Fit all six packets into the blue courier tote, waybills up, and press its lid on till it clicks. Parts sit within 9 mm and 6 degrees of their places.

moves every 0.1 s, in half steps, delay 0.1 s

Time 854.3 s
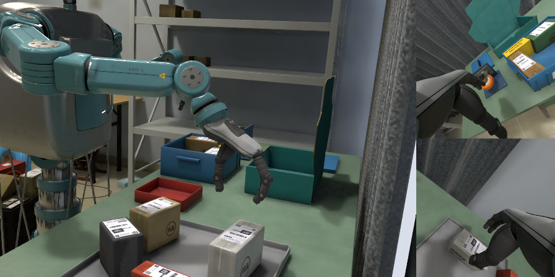C513 R522567429500600500588500452067t516506624i521588625m504588625e427515445 L491564653500600500402500519096t515512623i521394624m504394625e407541688

R502546487
R501524499
hold
hold
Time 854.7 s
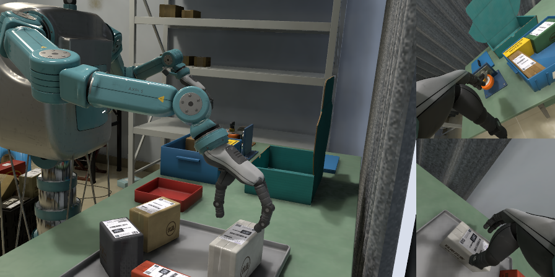C513 R522577425500600500588500452067t516506624i521588625m504588625e430519448 L491564653500600500402500519096t515512623i521394624m504394625e407541688

R499502501
hold
R500500500
R500504500
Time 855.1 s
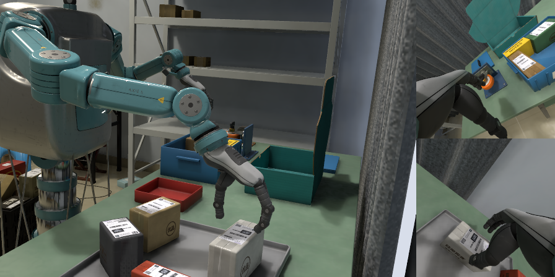C513 R522577425500600500588500452067t516506624i521588625m504588625e430519448 L491564653500600500402500519096t515512623i521394624m504394625e407541688

R500514500
R499524499
R499532499
R499534501t499503500i500498500m500499500
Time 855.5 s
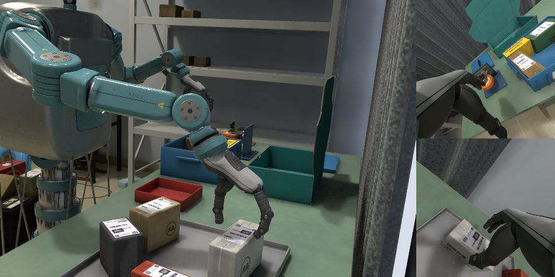C513 R522581425500600500588500452067t516506624i521588625m504588625e430520449 L491564653500600500402500519096t515512623i521394624m504394625e407541688

R499530501t500507500i500495500m500498500
R500518500t500502500i500498500m500499500
Rt500506500i500496500m500497500
Rt500498500i500500501m500499500
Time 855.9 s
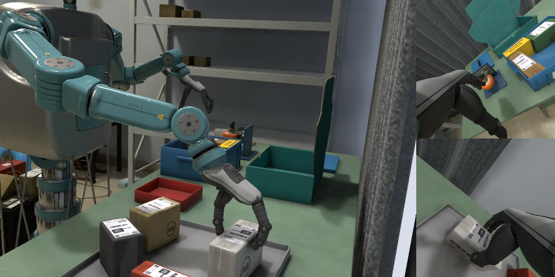C513 R522586425500600500588500452061t516510624i521585625m504587625e431522450 L491564653500600500402500519096t515512623i521394624m504394625e407541688

Ri500501500
Rt500504500i500495500m500495500
Rt500505500i500493500
Ri500495500m500495500
Rt500501500i500499500m500499500
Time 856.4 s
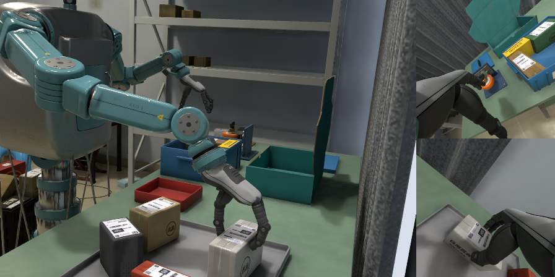C513 R522586425500600500588500452055t516512624i521582626m504583625e431522450 L491564653500600500402500519096t515512623i521394624m504394625e407541688

Rt500507500i500497500m500499500
Rt500512499i500493499m500497499
Rt500513498i500491499m500496499
Rt500513498i500490499m500494499
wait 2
R500482500t501513499
R501460501
R501422510500498500500
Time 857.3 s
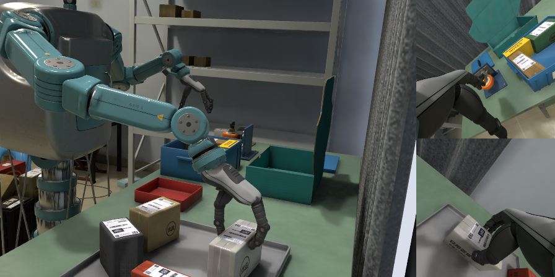C513 R522585425500600500588500452052t515514624i521581625m504581625e430522450 L491564653500600500402500519096t515512623i521394624m504394625e407541688

R495394524499492501500e480452469
R488382549500484503500
R482394576501476504500
R480420602503466506500
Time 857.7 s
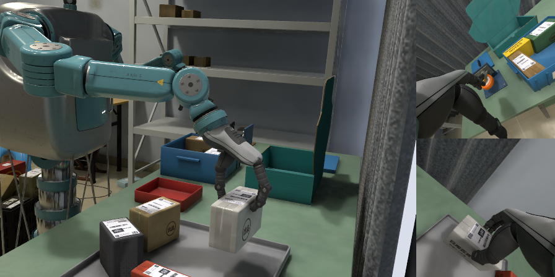C513 R521566430499600499590501457052t515514625i521581625m504581625e426514445 L491564653500600500402500519096t515512623i521394624m504394625e407541688

R476448622503460506500
R472474633502456509500
R471490637502456509500e504496502
R471500637502454509500e512498508
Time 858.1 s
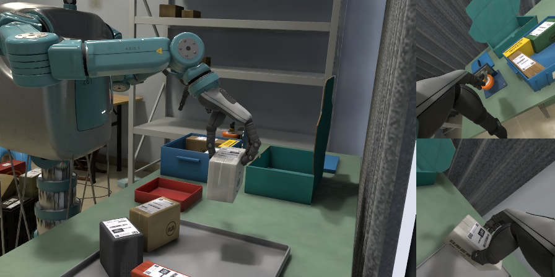C513 R516554454495600499598505482052t515514625i521581625m504581625e423511442 L491564653500600500402500519096t515512623i521394624m504394625e407541688

R471502637500454508500e521500514
R471502640500454508500e529506520
R471502640500456508500e537504526
R471502637498456507500e544504533
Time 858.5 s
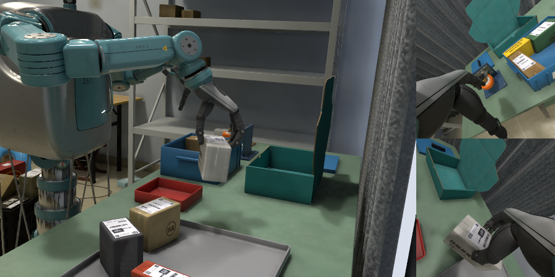C513 R509554482490599496598510514052t515514625i521581625m504581625e427511444 L491564653500600500402500519096t515512623i521394624m504394625e407541688

R471500637498456507500e550502541
R471502637498456507500
R471502637497454506500
R471500637497454506500
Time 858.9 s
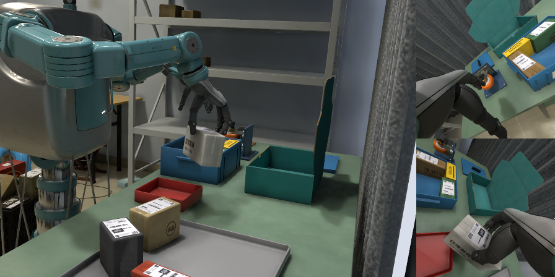C513 R503555511487599491588516544052t515514625i521581625m504581625e437512453 L491564653500600500402500519096t515512623i521394624m504394625e407541688

R469500636497456506500
R469500636494456505500
R468502637494456505500e555492593
R469500639496456504500e549490601
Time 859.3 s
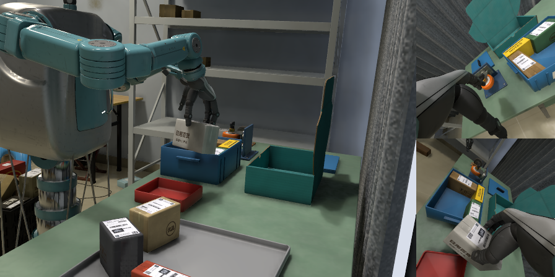C513 R497555539488598483568521570052t515514625i521581625m504581625e449513469 L491564653500600500402500519096t515512623i521394624m504394625e407541688

R471500635496458504500e540492607
R473500619496462501500
R477502597496468501500
R486506559499480501500
